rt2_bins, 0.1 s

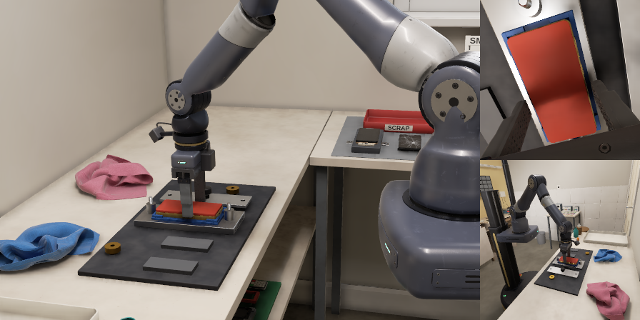R 514 -252 54, 0 0 -100, -18 -98 0, 70. Base. Camera 323 979 557, 7 -95 -32, -100 -7 -2

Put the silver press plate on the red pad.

0 128 128 134 128 128 131 93 128 128 128
